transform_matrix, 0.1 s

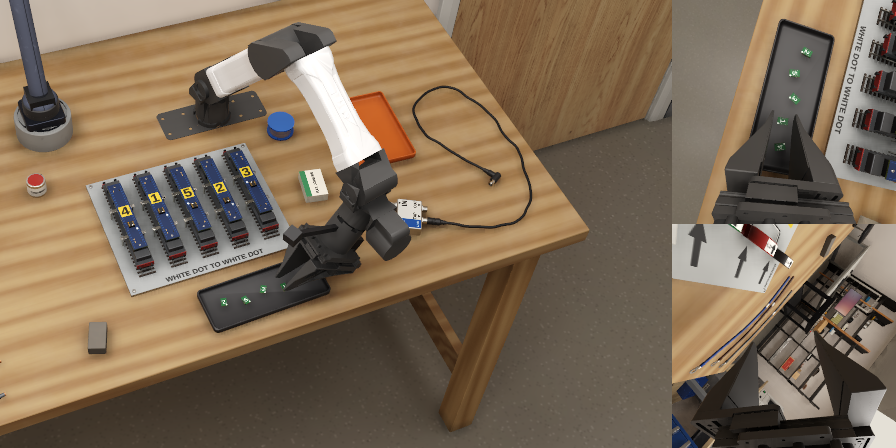R 297 -360 127, 74 47 -49, -6 76 64, 75. L 476 269 34, 5 -55 -83, -100 -10 0, 26. Camera 1419 -242 1541, -53 33 -78, 42 90 10
right matrix: -0.674 -0.062 0.736 0.297 0.443 0.764 0.470 -0.360 -0.591 0.643 -0.487 0.127; gripper: 0.075
left matrix: 0.083 -0.995 0.054 0.476 -0.827 -0.099 -0.553 0.269 0.556 0.001 -0.831 0.034; gripper: 0.026

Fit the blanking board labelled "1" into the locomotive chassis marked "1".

left matrix: 0.095 -0.994 0.060 0.475 -0.814 -0.112 -0.570 0.272 0.573 0.005 -0.820 0.031
